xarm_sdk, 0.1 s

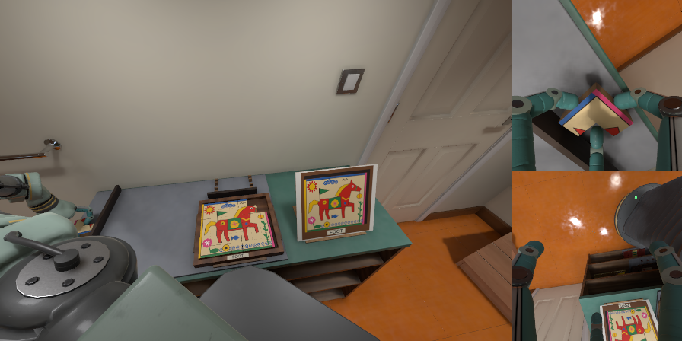R 266 -382 1098, 0 0 -100, 0 100 0, 142, tips 0 -82 147, 71 41 147, -71 41 147. L 56 789 792, 0 0 -100, -56 83 0, 49, tips 0 32 134, 28 -17 133, -28 -16 134. Base. Camera 93 45 1418, 63 39 -67, 52 -85 0
right.set_servo_cartesian([266.0, -381.6, 1098.5, -179.9, -0.2, 179.8])
right.set_gripper_position(850)
right.move_thumb(0.0, -81.8, 146.7)
right.move_index(70.7, 40.8, 146.7)
right.move_middle(-70.7, 40.8, 146.7)
left.set_servo_cartesian([56.0, 788.8, 792.2, 180.0, 0.1, -145.8])
left.set_gripper_position(296)
left.move_thumb(0.0, 32.4, 134.0)
left.move_index(28.4, -16.6, 133.3)
left.move_middle(-28.5, -16.4, 133.5)
base.move(0.0, 0.0, 0.0)

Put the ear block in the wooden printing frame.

right.set_servo_cartesian([265.9, -381.5, 1098.5, -180.0, -0.1, 179.8])
left.set_servo_cartesian([56.1, 788.7, 792.1, 180.0, 0.1, -145.8])
left.set_gripper_position(153)
left.move_thumb(0.0, 21.1, 132.4)
left.move_index(17.5, -10.6, 132.3)
left.move_middle(-18.2, -10.3, 132.5)
base.move(0.0, -0.1, 0.0)
